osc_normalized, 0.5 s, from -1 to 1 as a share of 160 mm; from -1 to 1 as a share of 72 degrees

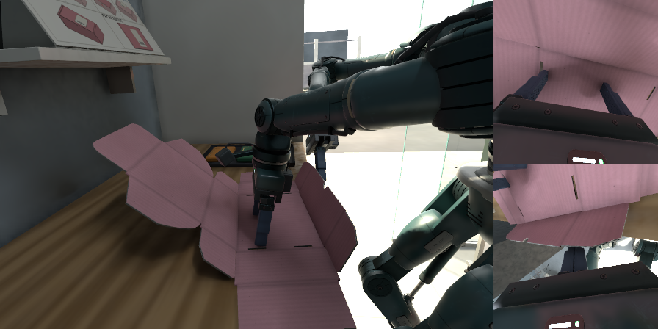R 366 13 42, -2 57 -82, 11 -81 -57, 0. L 505 197 16, 18 2 -98, 14 -99 0, 100. Base. Camera 453 685 303, 14 -94 -32, -99 -13 -5

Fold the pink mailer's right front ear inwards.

[0.268, -0.288, -0.022, 0.067, 0.134, -0.081, 0.91, 0.000, 0.000, 0.006, 0.000, 0.000, 0.000, -0.82, 0.000, 0.000, 0.000]
